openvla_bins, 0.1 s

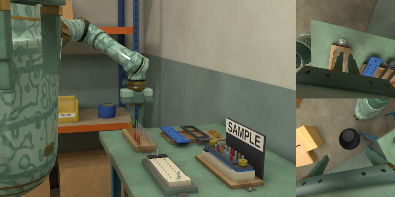R -130 -31 420, -1 98 18, 14 -18 97, 110. L -42 84 1377, 0 98 18, 96 -4 26, 16. Base. Camera 384, 1 -98 -18

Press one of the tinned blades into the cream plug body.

128 128 128 128 128 128 255 128 128 128 128 128 128 36 128 128 128
